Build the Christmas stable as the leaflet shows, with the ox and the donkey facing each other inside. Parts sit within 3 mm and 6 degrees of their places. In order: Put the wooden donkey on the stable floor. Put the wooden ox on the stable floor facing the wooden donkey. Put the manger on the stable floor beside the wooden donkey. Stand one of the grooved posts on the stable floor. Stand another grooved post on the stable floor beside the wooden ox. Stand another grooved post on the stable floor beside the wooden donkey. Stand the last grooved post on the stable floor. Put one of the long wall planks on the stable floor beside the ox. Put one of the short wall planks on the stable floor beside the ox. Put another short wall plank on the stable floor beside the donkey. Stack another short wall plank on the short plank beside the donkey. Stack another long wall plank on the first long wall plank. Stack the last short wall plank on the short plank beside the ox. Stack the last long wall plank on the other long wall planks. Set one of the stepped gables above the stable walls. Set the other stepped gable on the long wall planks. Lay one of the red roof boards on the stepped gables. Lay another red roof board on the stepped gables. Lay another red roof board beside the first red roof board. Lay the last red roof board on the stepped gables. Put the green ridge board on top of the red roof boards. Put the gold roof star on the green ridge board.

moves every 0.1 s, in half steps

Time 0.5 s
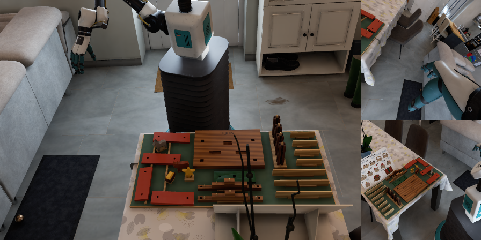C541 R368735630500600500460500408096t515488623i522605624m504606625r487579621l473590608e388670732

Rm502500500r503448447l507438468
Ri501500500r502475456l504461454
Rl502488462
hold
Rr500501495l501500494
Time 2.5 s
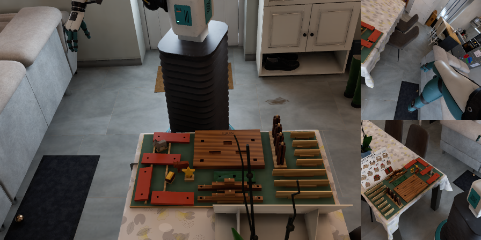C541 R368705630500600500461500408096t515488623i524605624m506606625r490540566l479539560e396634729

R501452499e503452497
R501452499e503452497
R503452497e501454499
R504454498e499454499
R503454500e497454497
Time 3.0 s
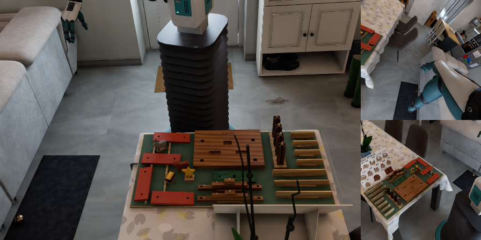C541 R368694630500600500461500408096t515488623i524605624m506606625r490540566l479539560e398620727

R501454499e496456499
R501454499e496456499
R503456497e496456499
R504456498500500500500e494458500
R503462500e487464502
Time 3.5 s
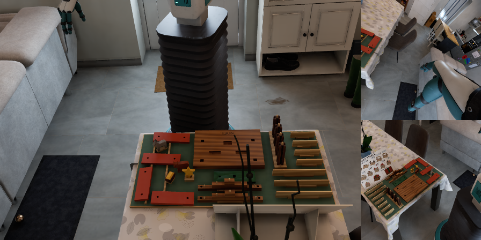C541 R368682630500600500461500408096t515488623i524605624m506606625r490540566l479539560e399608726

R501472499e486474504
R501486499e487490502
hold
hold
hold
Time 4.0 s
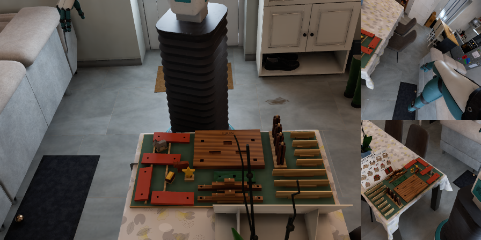C541 R367680630500600500461500408096t515488623i524605624m506606625r490540566l479539560e397604726

hold
hold
hold
B501499504
B502498511
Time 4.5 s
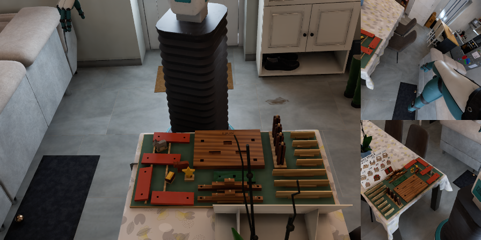C541 R368679629500600500461500408096t515488623i524605624m506606625r490540566l479539560e397604726

B504496518
B506495526
B508493534
B510492541
B511491548
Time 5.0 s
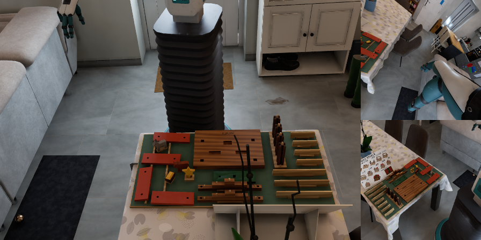C541 R373679612500600500473500404096t515488623i524605624m506606625r490540566l479539560e391604714

B512490554
B514489560
B516487566
B517487571
B517486575
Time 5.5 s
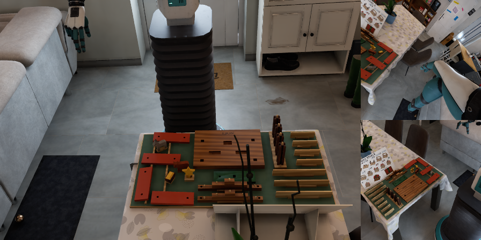C541 R389680581500600500496500400096t515488623i524605624m506606625r490540566l479539560e383604685

B518485577
B519485581
B520485583
B520484586
B520484586
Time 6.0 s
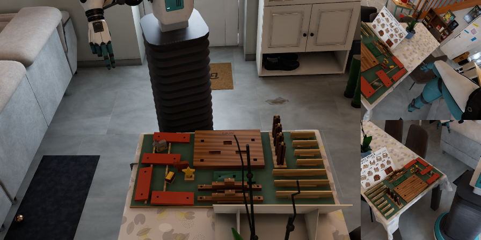C541 R420679549500600500526500404096t515488623i524605624m506606625r490540566l479539560e383604647

B521484586
B521484585
B519485582
B519486580
B518486577
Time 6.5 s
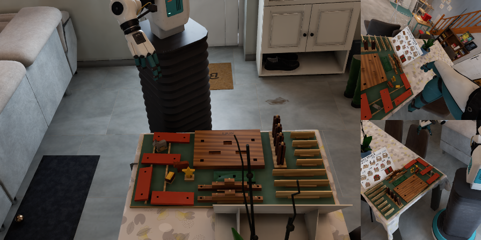C541 R460680526500600500554500416096t515488623i524605624m506606625r490540566l479539560e395604609

B518486574
B516487571
B515488564
B514489559
B512490553
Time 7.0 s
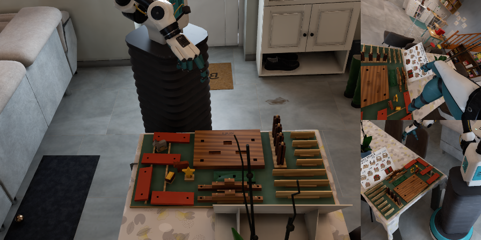C541 R492680518500600500572500430096t515488623i524605624m506606625r490540566l479539560e413604581

B510491546
B509492540
B508493533
B506495526
B504496518
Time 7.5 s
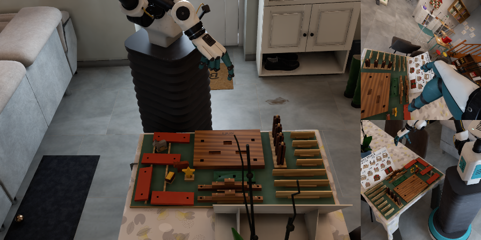C541 R513680517500600500581500441096t515488623i524605624m506606625r490540566l479539560e425604568

B502498510
hold
hold
hold
hold
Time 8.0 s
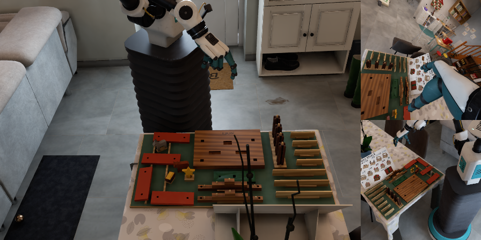C541 R515679518500600500582500443096t515488623i524605624m506606625r490540566l479539560e427604567

hold
hold
hold
hold
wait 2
R499500501
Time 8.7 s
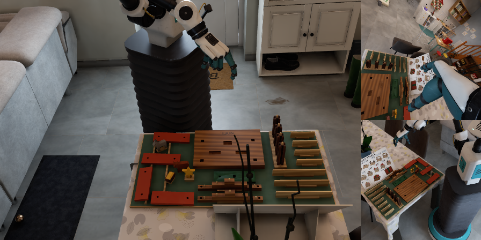C541 R515679518500600500582500443096t515488623i524605624m506606625r490540566l479539560e427604567

R497506500
R496514499500498503500
R494522497500496506500
R490528496500496506500
R487536496500496506500
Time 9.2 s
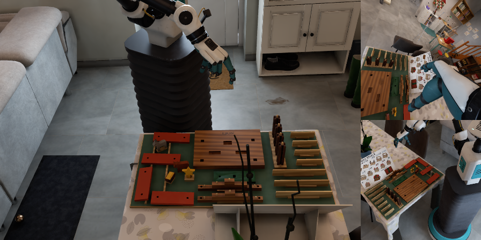C541 R513684516497600500583502444096t515488623i524605624m506606625r490540566l479539560e425608563

R484542497502496507500
R483548495500494508500
R481552494499494507500
R481558494499494507500
R480564495499494507500
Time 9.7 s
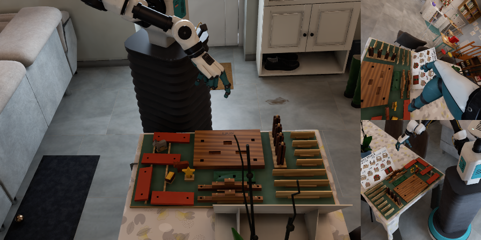C541 R508697514491600500585508448096t515488623i524605624m506606625r490540566l479539560e420620554

R480568498499494507500
R477570501497494506500
R477572501496494504500
R478574504494496503500
R479572505493496505500
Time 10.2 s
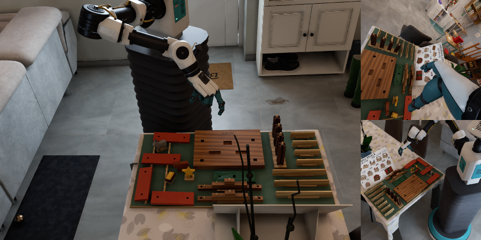C541 R503714514487599498587511452096t515488623i524605624m506606625r490540566l479539560e412641545

R479572508492498503500
R479570511493500502500
R479570514493502499500
R479564514492504500500
R478562515490506499500
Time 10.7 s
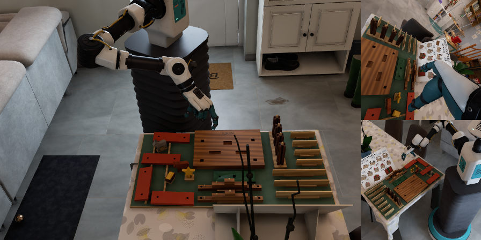C541 R496734516486599491587508451096t515488623i524605624m506606625r490540566l479539560e404667544

R478556518490508499500
R477552520490512496500
R477546520489514498500
R476544521490514496500e478588545
R476538521490514499500e478574548
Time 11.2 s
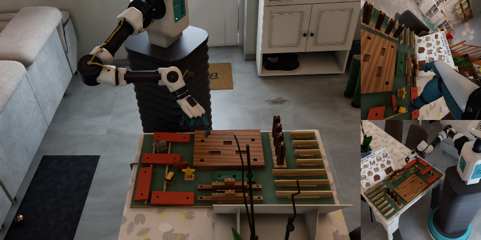C541 R490746519487598485582502443096t515488623i524605624m506606625r490540566l479539560e396693554

R474532522491518498500e481578553
R474528522490518499500e484572559
R473524521490518499500e486564557
R473520521490518499500e489556557
R474516520493520499500e491548554
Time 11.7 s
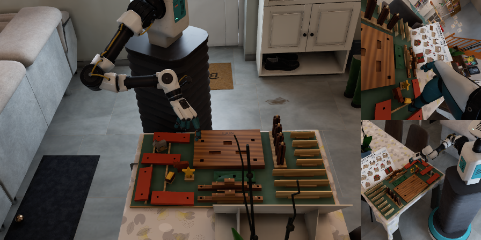C541 R482754524486597478572495430096t515488623i524605624m506606625r490540566l479539560e392711568

R474512520494518500500e494540548
R475512518494516500500
R480508517494514500500
R482506514494514500500
R486504512496512502500
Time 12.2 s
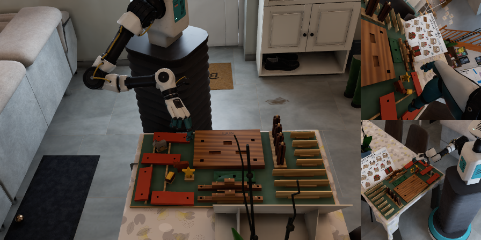C541 R475757528483596476561491421096t515488623i524605624m506606625r490540566l479539560e391721580

R491502510497508500500
R496500507499506501500
R499500504
hold
R503500503500500500500
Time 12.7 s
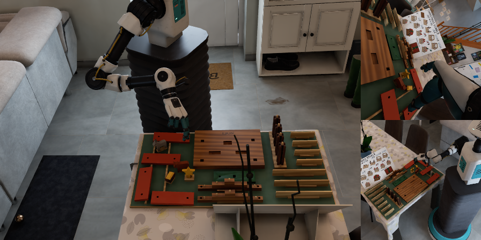C541 R473758530481595475557490419096t515488623i524605624m506606625r490540566l479539560e392724585

R504498501
hold
R504498501t500501500i500499500m500499500
R499502507t500512501i500485501m500488500
R491506516500502503500i500485501
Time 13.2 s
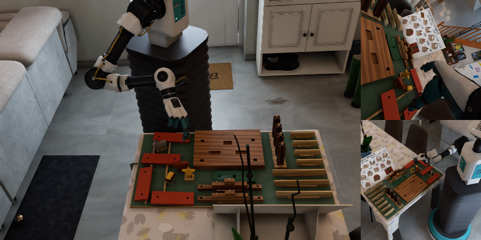C541 R473758530482595475557490419096t515491624i524601625m506603625r490540566l479539560e391723585

R480510525502504504500t500514501i500487500m500488500
R473512532502506507500t500511500i500489500m500488500
R465516539502506507500t500512500i500488500m500488500
R461520546502508507500t500513500i500488500m500488500
R457524547503508508500t500512500i500488500m500488500
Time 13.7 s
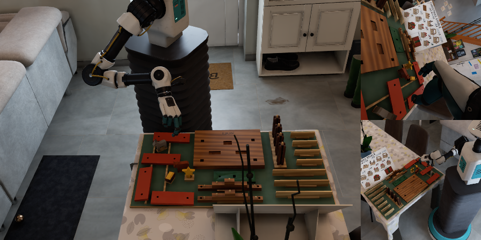C541 R464762538476594477554493416055t515511624i524579625m506583625r490540566l479539560e386723594

R456526549503508508500t500510500i500495500m500488500
R458530546502508510500t500509500i500495500m500493500
R464536543502508507500t500502500i500496500m500495500
R472540534502506507500t500503500m500497500
R480542525503504506500t500502499m500497499
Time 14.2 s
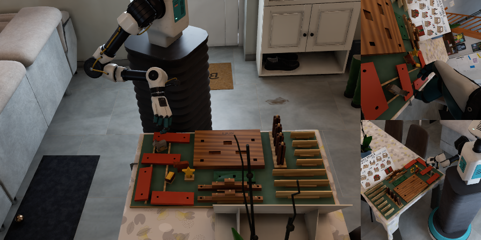C541 R453770549469593481548498412034t515521625i524570625m506571625r490540566l479539560e385726615

R487544518t501510498i500496499m500494498r500500498l500500498
R492540512t500503500i500498500m500498500r500499500l501500500
R496532507t500506499i500496499m500497499r500500498l500500498
R500524503t499496501i500502500m500503501r500500501l500500501
R501514501
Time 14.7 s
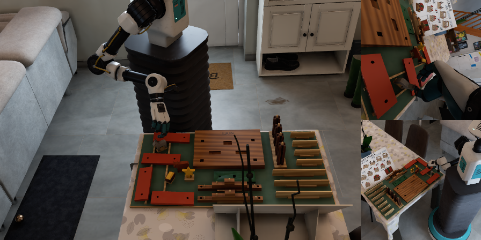C541 R450780552467593482547500412024t515528623i524566625m506567624r490540565l478539558e387728623

R504506501
hold
hold
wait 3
R504496501
R504494501
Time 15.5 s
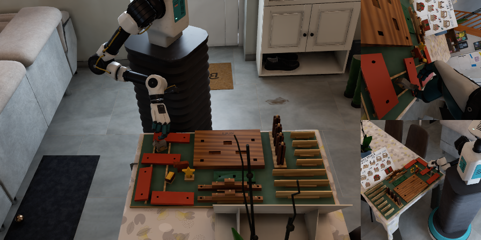C541 R451781552467593482547500412031t515524624i524569625m506570625r490540566l478539560e387728624

hold
hold
hold
R506510500499504501500
R510522498
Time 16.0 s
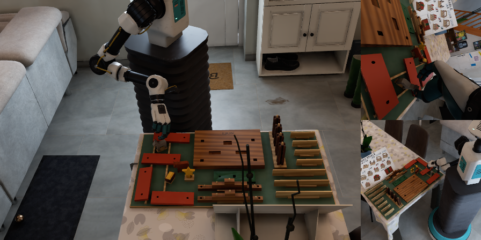C541 R451781552467593482546500411031t515524624i524569625m506570625r490540566l478539560e388729624

R510534498
R506538500500500503500
R501540501
R501538501
R501536501
